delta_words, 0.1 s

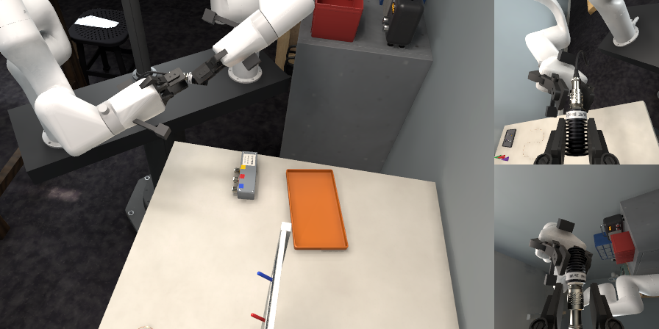R -145 584 725, 84 -25 49, 5 92 39, 30. L -75 565 739, -79 53 -32, 13 65 75, 24. Camera 856, 3 77 64, 100 -4 0

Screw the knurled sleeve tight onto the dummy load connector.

R up 8 near 1 tipnear 30 ccw 1 tipleft 5 L right 0 tipaway 0 close 24
